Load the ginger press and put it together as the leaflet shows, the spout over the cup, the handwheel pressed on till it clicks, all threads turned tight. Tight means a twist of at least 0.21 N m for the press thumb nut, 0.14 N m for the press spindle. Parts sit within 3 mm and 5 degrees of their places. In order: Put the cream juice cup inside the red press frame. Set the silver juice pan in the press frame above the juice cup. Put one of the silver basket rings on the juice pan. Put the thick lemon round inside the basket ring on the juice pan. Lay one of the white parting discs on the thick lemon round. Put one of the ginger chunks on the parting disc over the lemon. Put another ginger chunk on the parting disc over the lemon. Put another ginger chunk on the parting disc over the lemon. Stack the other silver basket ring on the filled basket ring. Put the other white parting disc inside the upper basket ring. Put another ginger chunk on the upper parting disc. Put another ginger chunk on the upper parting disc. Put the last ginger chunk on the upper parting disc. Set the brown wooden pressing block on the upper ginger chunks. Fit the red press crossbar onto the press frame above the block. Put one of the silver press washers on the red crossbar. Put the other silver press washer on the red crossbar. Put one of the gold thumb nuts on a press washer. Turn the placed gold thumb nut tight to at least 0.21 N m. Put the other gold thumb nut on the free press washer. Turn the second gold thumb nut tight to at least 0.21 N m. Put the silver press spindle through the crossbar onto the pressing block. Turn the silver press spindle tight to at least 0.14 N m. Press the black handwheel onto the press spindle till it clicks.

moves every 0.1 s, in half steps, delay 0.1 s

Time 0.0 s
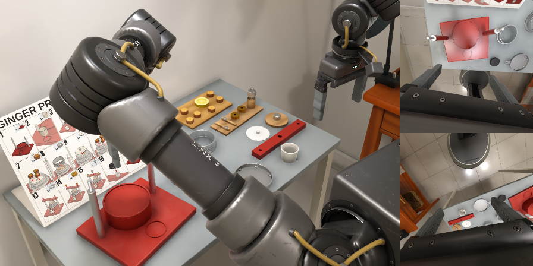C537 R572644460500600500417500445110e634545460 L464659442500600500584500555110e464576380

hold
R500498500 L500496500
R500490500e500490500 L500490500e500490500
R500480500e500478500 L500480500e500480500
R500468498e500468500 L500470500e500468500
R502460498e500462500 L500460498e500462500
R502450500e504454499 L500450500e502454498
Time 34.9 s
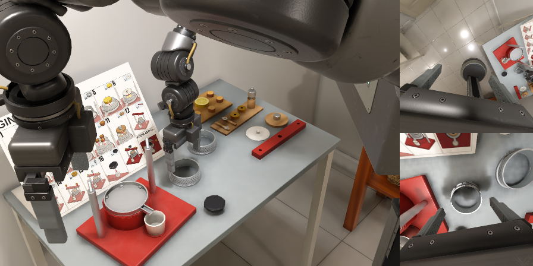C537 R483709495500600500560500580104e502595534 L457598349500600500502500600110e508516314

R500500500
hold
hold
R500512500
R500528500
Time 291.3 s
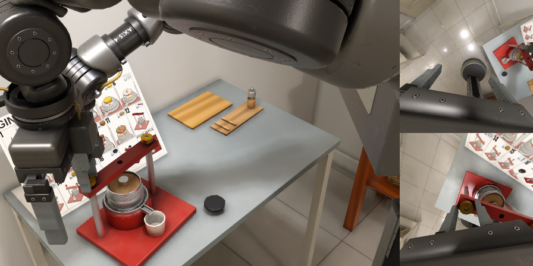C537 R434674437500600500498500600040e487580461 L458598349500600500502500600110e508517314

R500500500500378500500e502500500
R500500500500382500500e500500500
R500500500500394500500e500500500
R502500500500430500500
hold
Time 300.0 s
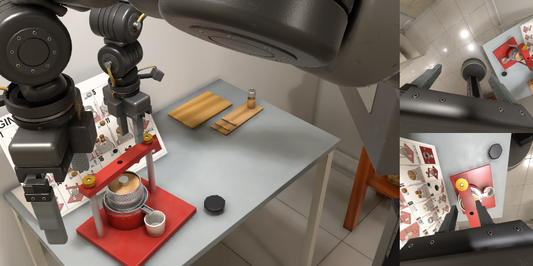C537 R457665468499600500577500436042e487572511 L458598349500600500502500600110e508517314

R574502600500482498500
R572502600500480500500
R573502598500480500500
R573502598500480498500
R573504596500482498500e568492589
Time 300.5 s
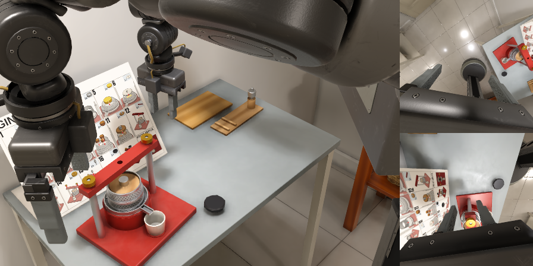C537 R474665492499600500586501450046e500570537 L458598349500600500502500600110e508517314

R571506595500482498500
R571510597500482500500
R571516595500482500500
R571520595500482500500
R571522595500480498500
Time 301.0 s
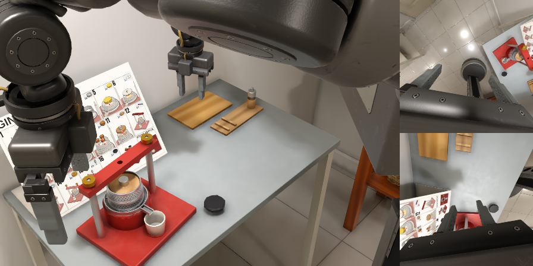C537 R492668516499600500593500464046e520570559 L458598349500600500502500600110e508517314

R569524595500480498500
R569526595500482500500
R571526595502482500500
R571526593502482500500
R569524593500482500500
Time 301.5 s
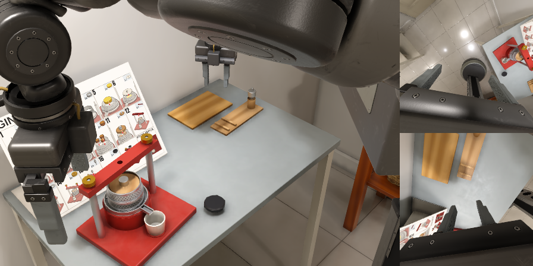C537 R509674539500600500598500480046e546573573 L458598349500600500502500600110e508517314

R569526593500482500500
R571526595500480500500
R569526593500480500500
R567528593500480500500
R568536591502482500500
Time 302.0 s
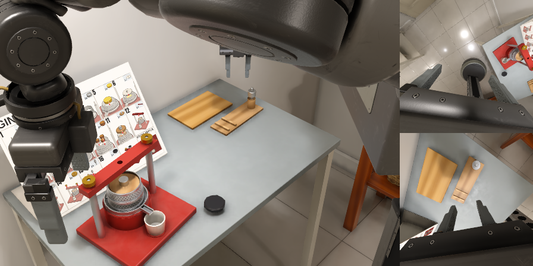C537 R526680562500600500600500496046e570574578 L458598349500600500502500600110e508517314

R563546586502484500500
R549556569500490500500
R534560548500494500500
R516550525
R507536509
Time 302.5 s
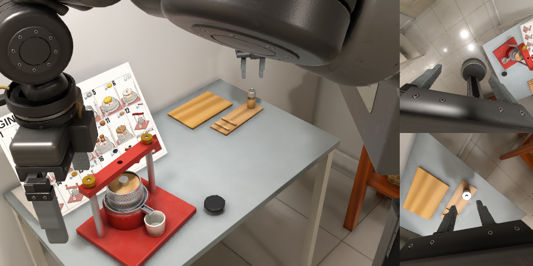C537 R539693579501600499600500506046e577574578 L458598349500600500502500600110e508517314

R502518500
hold
hold
hold
R498516500
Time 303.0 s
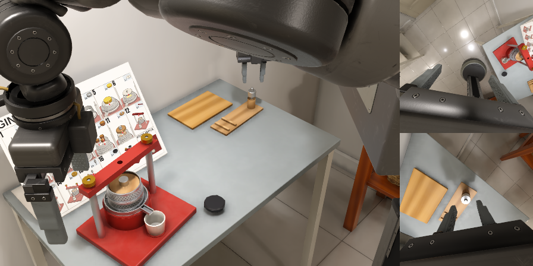C537 R539696579500600500600500506046e574575578 L458598349500600500502500600110e508517314

R496534499
R498548500500502502500
R498552500e469530493
R500546500
R502536498
